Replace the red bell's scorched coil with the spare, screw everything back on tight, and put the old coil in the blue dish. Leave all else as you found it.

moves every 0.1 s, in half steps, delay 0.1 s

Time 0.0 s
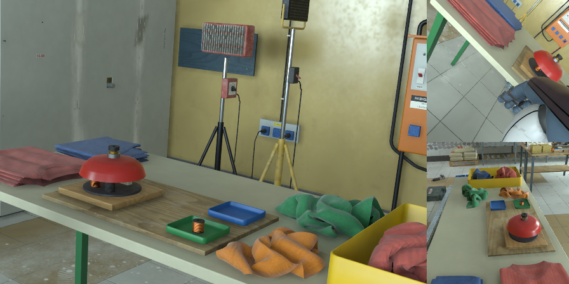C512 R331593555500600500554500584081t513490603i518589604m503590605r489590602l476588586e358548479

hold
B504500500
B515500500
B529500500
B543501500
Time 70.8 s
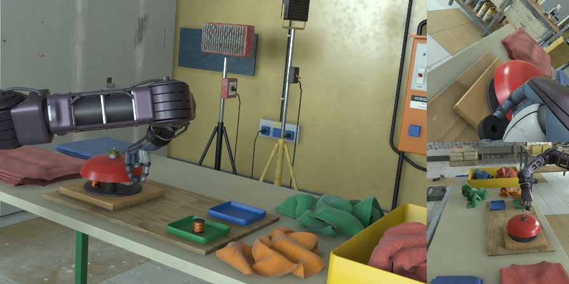C512 R461606602500600500422500562015t513521604i513558605m505538552r491535547l482535543e480546523

R544558423500532500500
R541554433498530499500
R530546448498526499500
R522538464500522500500
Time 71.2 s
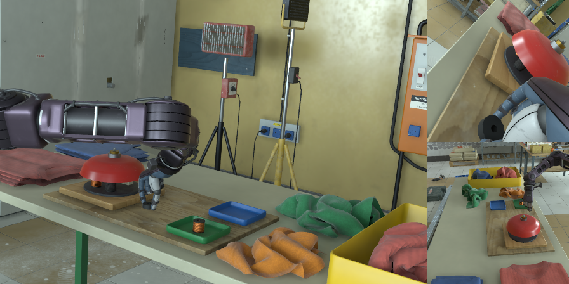C512 R470618587500600500438500579015t513521604i513558605m505538552r491535547l482535543e479553507

R509526482500514500500
R501518494
R499510502498500499500
hold
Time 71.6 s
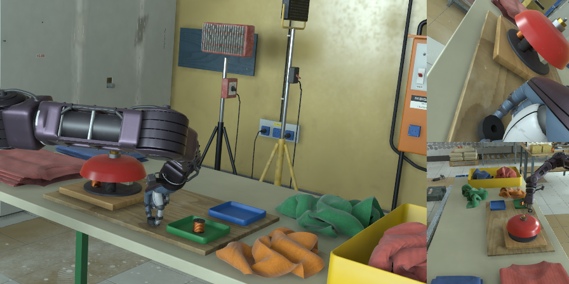C512 R472624583499600500445500583015t513521604i513558605m505538552r491535547l482535543e479554505

hold
hold
Rt501509498i500491498
Rt501500500i500499500
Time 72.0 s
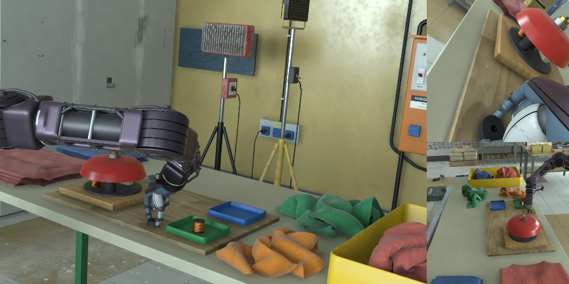C512 R472624583500600500445500583015t513521604i513558605m505538552r491535547l482535543e479554505

R498498499t500498500i500502500
Rt500496500i501504500
Rt499494500i500506500m500499502r500500501l500500501
Rt499494500m500498506r501498503l500500503
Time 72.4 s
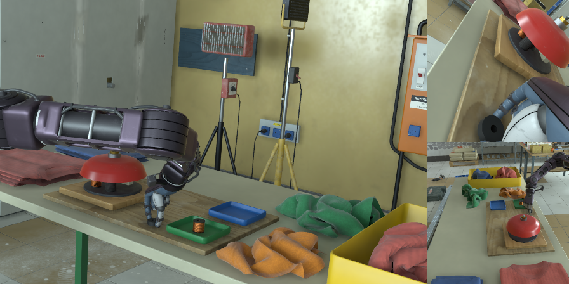C512 R472624583500600500445500583021t513517604i513563605m505538553r491535547l482535543e479554505

Rt499496500i499502500m500498506r500499505l500499503
Rm500499506r500499503l501498505
R497498501m500500505r500500502l500499503
Rr500500502
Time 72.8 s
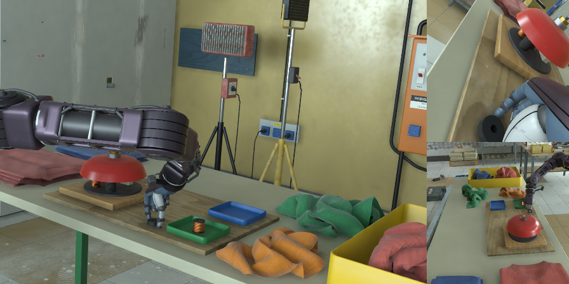C512 R472624583500600500445500583025t513513604i512565605m505536559r491534552l482534547e479554505

R497492501l500500501
R497482501r500500502
R493472508500504500500r500500502
R487466520502512501500l500500501
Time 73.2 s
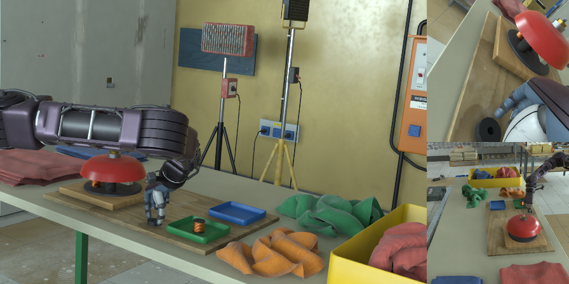C512 R472620584500600500445500584025t513513604i512565605m505536562r492534554l482533549e479553504

R475460539502518501500
R462450559502524501500r500500501
R453444575500526500500
R448440583500530500500l501499501
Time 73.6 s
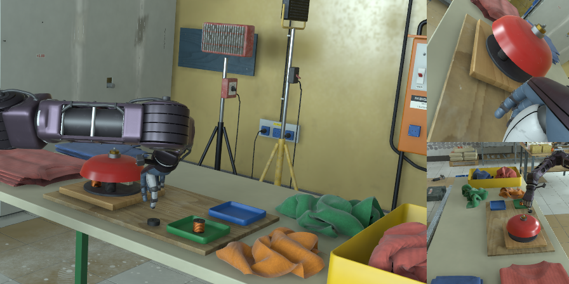C512 R465611594499600501459499591025t513513604i512565605m505536562r492534555l482533550e479549511

R446440584502532501500
R444442583503534499500
R446444584503534499500
R444446588502534501500
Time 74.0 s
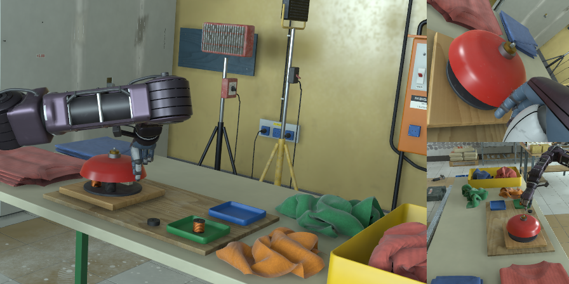C512 R456600610500600501478499598025t513513604i512565605m505536562r492534556l482533550e479541523

R445448586504534502500e471450591
R444450588504534502500
R447460581502532501500
R452472572502530501500
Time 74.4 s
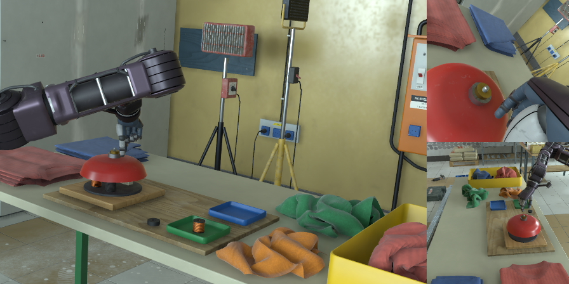C512 R445590628500600503502497600025t513513604i512565605m505536562r492534556l482533550e473530542

R463486555503526499500
R477504535503522499500
R487510516503516499500
R494508506
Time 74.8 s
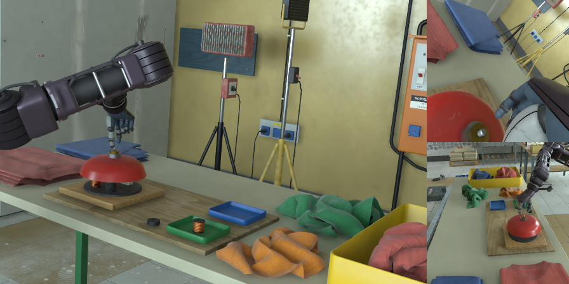C512 R438589639501600504520496598025t513513604i512565605m505536562r492534556l482533550e466528557

R497502501500502500500
hold
hold
R496510498t500505500i500495500
